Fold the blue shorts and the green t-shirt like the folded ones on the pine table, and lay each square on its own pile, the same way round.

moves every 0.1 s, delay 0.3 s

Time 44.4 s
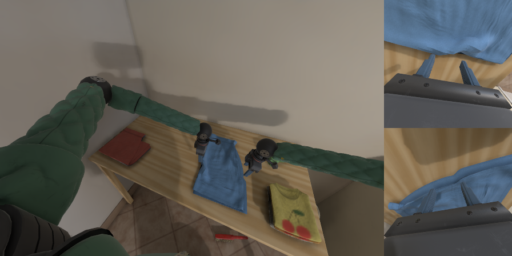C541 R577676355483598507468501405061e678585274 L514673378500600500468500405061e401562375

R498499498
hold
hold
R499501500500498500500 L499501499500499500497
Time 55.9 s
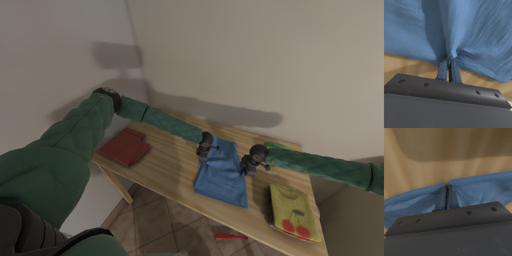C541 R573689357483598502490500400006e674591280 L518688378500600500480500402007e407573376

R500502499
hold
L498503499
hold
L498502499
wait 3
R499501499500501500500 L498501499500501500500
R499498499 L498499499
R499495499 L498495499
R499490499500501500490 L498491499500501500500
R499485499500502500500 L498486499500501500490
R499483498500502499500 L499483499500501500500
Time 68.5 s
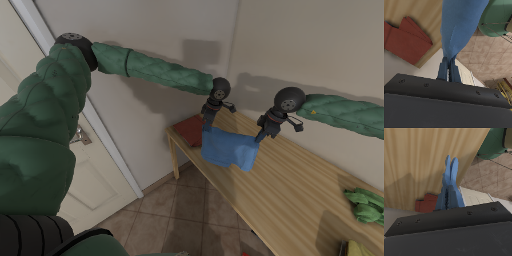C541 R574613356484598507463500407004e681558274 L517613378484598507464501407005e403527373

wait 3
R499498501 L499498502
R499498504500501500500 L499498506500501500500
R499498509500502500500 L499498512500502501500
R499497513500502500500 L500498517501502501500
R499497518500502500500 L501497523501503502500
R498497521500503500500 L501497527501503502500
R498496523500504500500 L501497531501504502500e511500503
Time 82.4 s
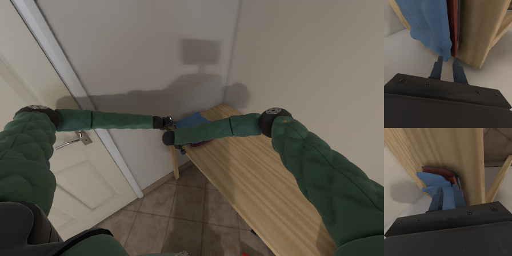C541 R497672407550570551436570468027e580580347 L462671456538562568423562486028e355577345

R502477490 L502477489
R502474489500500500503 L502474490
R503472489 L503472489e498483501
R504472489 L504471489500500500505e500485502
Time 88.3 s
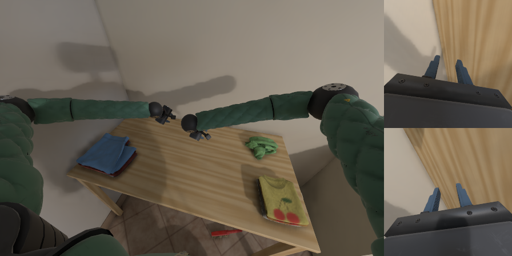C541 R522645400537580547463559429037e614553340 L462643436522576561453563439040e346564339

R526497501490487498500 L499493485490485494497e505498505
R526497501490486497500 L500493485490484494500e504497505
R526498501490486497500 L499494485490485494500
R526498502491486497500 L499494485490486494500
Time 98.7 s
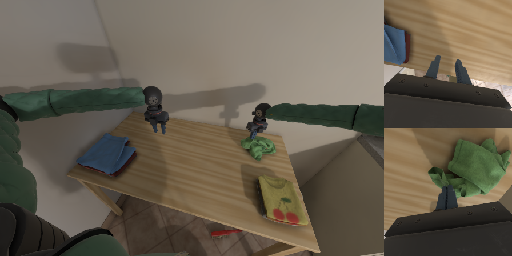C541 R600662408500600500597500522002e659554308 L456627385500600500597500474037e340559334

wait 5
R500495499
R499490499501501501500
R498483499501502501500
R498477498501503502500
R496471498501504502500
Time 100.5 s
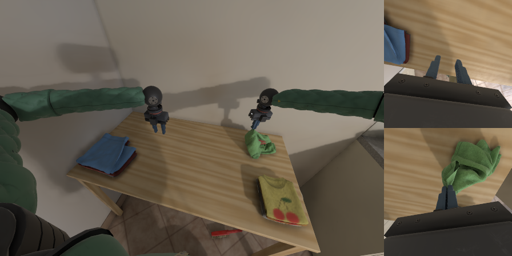C541 R594634408494600505599505509002e664541302 L456627385500600500597500474037e340560334

R488462496502505503500e498489500
R488463495502505503500e497489501
R489464495502506503500
R488463495502506503500
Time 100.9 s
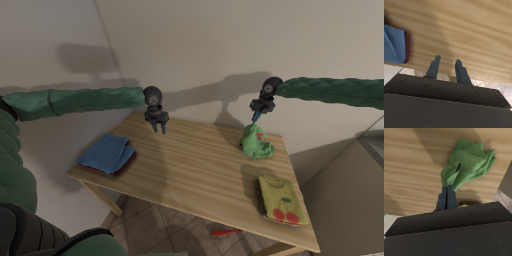C541 R590620407491599508600509502002e665535299 L456627385500600500597500474037e340559334

R488463496502505503500
R486464495502504503500
R485466495503503504500e497491501
R484465495504503505500e498491500
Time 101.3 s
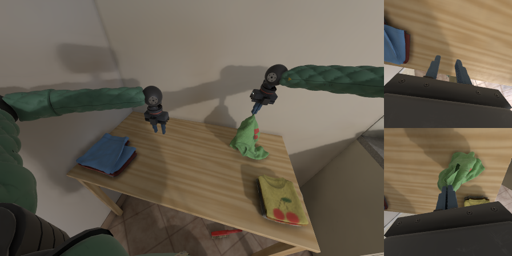C541 R585605405488599512599513494002e665529297 L456627385500600500597500474037e340559335

R484466494504502506500e498493500
R483466493503502506500
R482466492503502505500
R481466492504503505500
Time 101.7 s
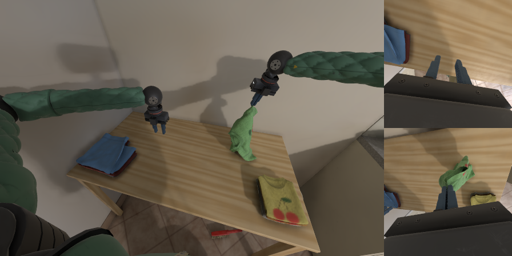C541 R578592404483597517598519490002e666524294 L456627385500600500597500474037e341560335

R480466492504503505500
R479466491504502506500e496492502
R478467490504502506500e496491502
R478467490504502506500e495492503
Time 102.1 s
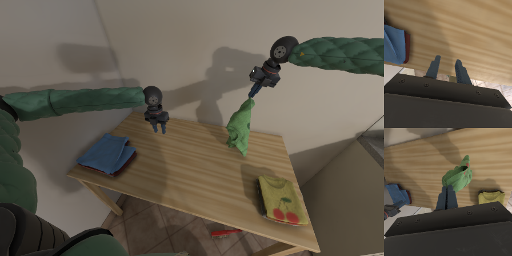C541 R570578401477595523596526488002e666520293 L456627385500600500597500474037e341559335

R478469490503502505500e495494504
R477469489504502505500e494493504
R475468489504502505500e494491504
R475469488504502506500e493491504
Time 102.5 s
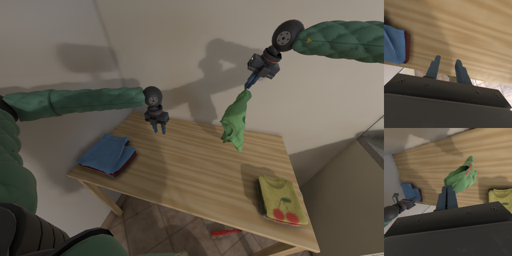C541 R561565398470591528593534487002e666516291 L456627385500600500597500474037e341560335

R474469488504502506500
R475470488504502505500
R476473488503502505500
R480478490503502504500
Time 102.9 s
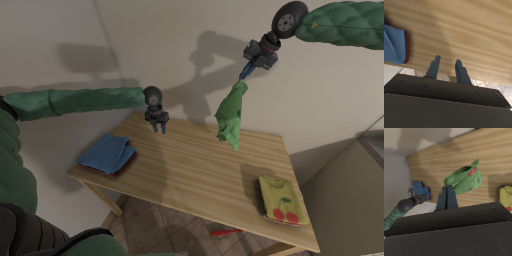C541 R550552394465587534590542486002e664510290 L456627385500600500597500474037e341560335

R484481492502502504500
R488486493502501503500
R492490495
R497494496
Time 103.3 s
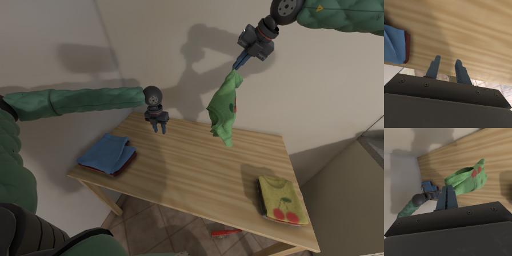C541 R540542390461583539586548485002e662506291 L456627385500600500597500474037e341559335

hold
hold
hold
hold
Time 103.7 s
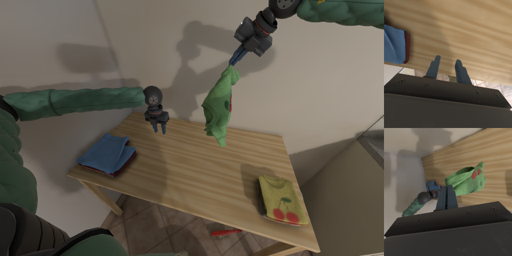C541 R538539389460582540586549485002e661505291 L456627385500600500597500474037e341560335

hold
hold
hold
hold
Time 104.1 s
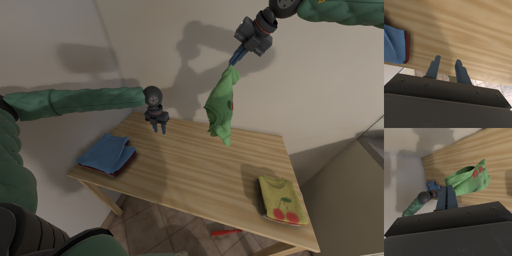C541 R538539389460582540586549485002e661505291 L456627385500600500597500474037e341559335

hold
hold
hold
hold
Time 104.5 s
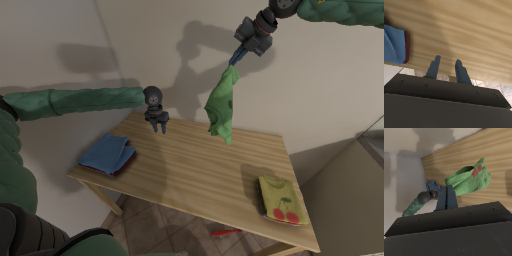C541 R538539389460582540586549485002e661505291 L456627385500600500597500474037e341559335

hold
hold
hold
hold
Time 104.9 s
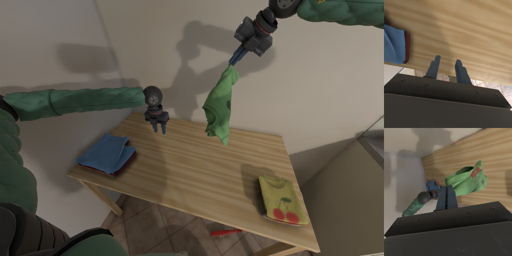C541 R538539389460582540586549485002e661505291 L456627385500600500597500474037e341559335

hold
hold
hold
hold
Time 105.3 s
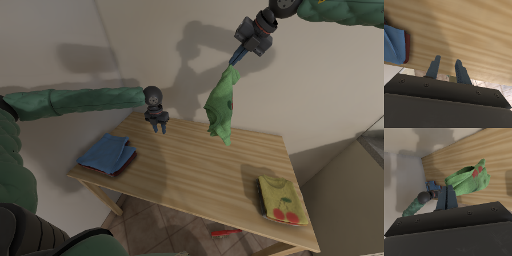C541 R538539389460582540586549485002e661505291 L456627385500600500597500474037e341559335

hold
hold
hold
hold
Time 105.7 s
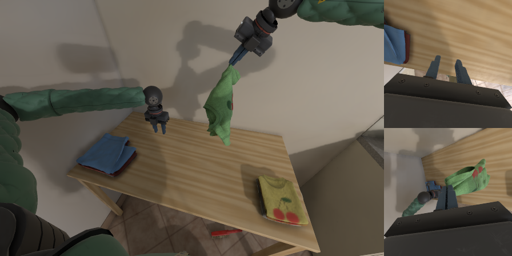C541 R538539389460582540586549485002e661505291 L456627385500600500597500474037e341559335

L501499498501501499500
L502499498502502497500
L504500498503504495500
R500498498 L505501497504505493503
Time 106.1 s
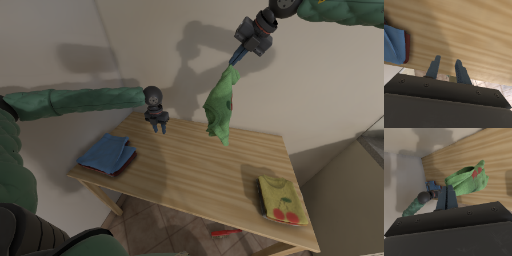C541 R538539389460582540586549485002e661505291 L456627385500600501596500474037e341560335

L506501497506506490500
L508501497507508488504
L510502496507509487500
L512502496508509486500
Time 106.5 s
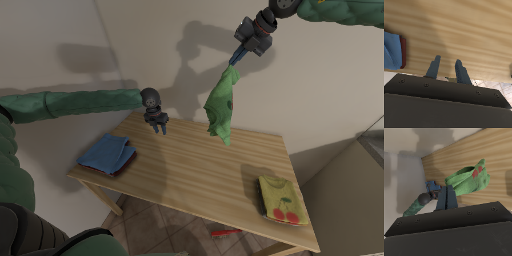C541 R538539389460582540586549485002e661505291 L458628385511599506594492467037e337561330

L513502496508509486500
L513500496508509486503
L514500496508510486500
L515499496508510486500
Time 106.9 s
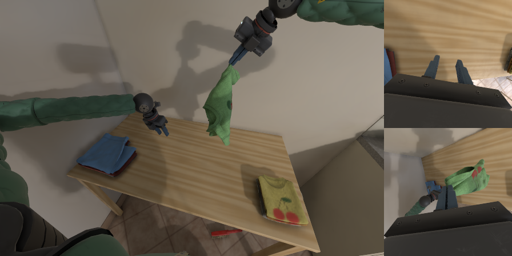C541 R538539389460582540586549485002e661505291 L463630384531594514586479453041e332563323

L516499495508509486500
L516499495508509486503
L517499494508509486500
L517498495508509486500e500503499
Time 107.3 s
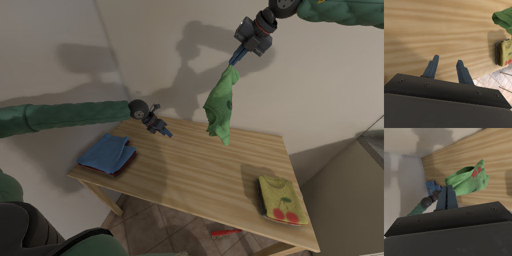C541 R538539389460582540586549485002e661505292 L469630383551584518573469439044e328564318

L517498494508510486500
L517496494508510486504
L518497494508509486500
L518496494508509486500
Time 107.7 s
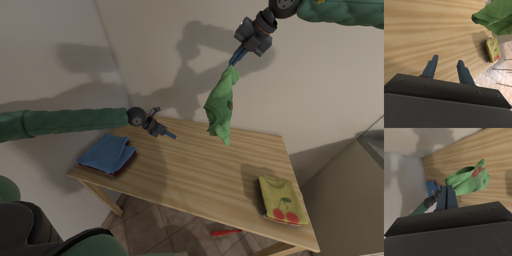C541 R538540389460582540586549485002e662505292 L475630381569570519557464426047e327566315

L518496493508509486500
L518495493508509486500
L519495493508509486500
L520495493508510486500e509526508
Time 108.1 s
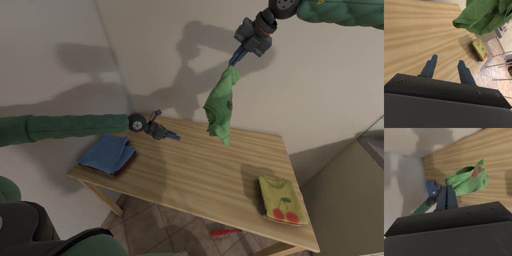C541 R538540389460582540586549485002e661505292 L483629379585550515537463415051e327569315

L520495494508509487500e510531507
L520494494508509488500
L522494493508509487500
L523493494508509486500
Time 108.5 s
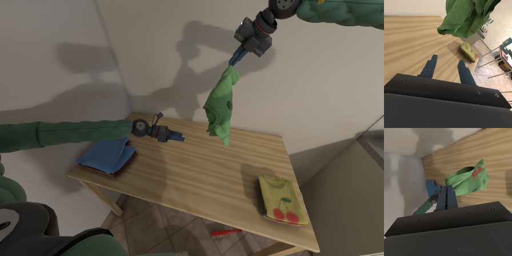C541 R538540389460582540586549485002e661505292 L490628377594534509521467408051e329578316

L525493493508509486500
L527492493508509486500e525558503
L528492493508509486500e530563501
L527492494508509486500e535564500
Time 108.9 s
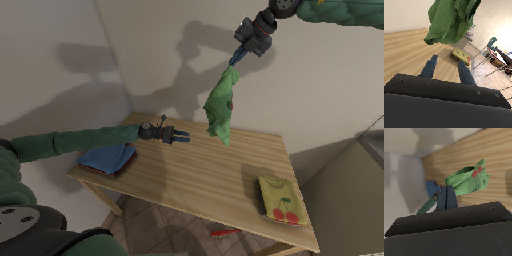C541 R538540389460582540586549485002e661505292 L499626375599516499503475403051e335596317

L527491494508509486500e539564499
L527492494508509487500e542562498
L524493494507508489500e542555498
L520494495505506490500e539546497
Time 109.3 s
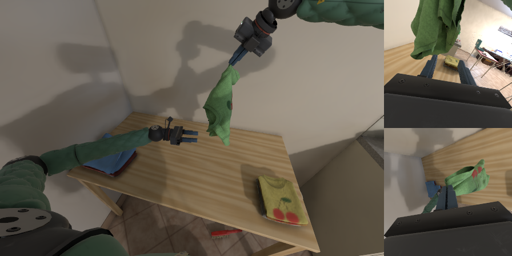C541 R538540389460582540586549485002e661505292 L510623373599497486486488402051e347620316

L515495496504504493500e533537497
L510496496503503495500e526526498
L506497497e518516500
L503498498500501499500
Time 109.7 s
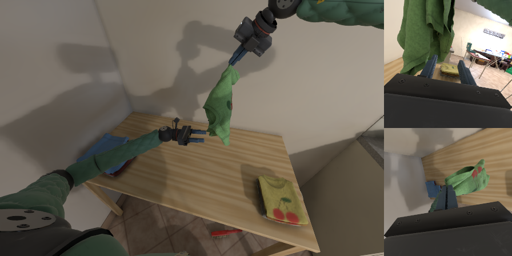C541 R538539389460582540586549485002e661505292 L518621371596484476476498403051e361639314

hold
hold
hold
hold
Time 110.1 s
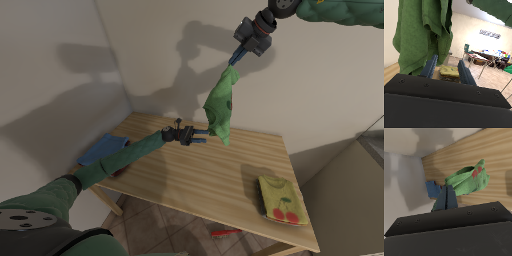C541 R538539389460582540586549485002e661505292 L519620371595482474474500403051e364643313

L502498499e508505502
L505498499500500500496e511508501
L509498499e513508504
L512497499500500500490e514506508
L514496499
L516495498
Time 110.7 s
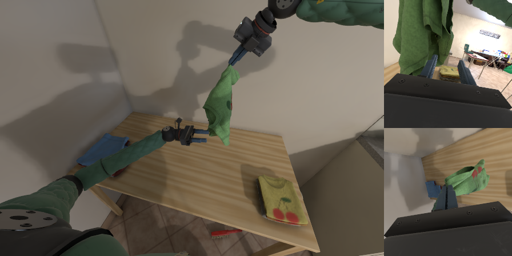C541 R538540389460582540586549485002e661505292 L521620371595482474474500403051e366645313

L517496496
L517496495
L517495494
L517495494501500500497
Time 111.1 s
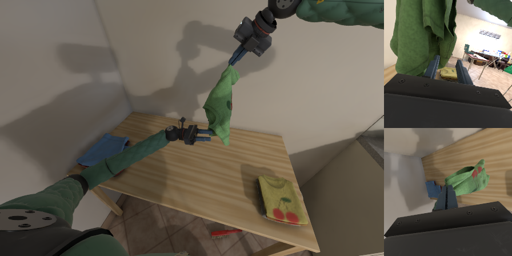C541 R538539389460582540586549485002e661505292 L526619371595482474474500403041e371647316

L516496494e513501510
L514497495
L510496496
L507497497
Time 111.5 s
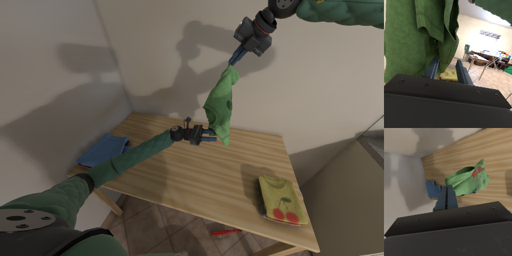C541 R537539389460582540586549485002e661505292 L533618369595482474474500404041e375648319

L504498498
hold
hold
hold
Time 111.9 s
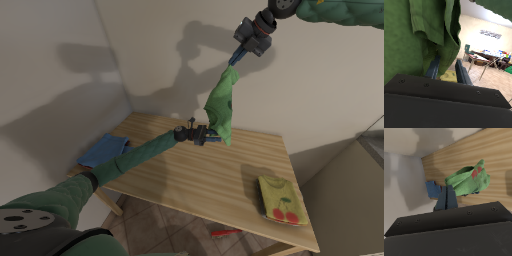C541 R537540389460582540586549485002e661505292 L537617368595482474474501403038e377648320

hold
hold
hold
hold
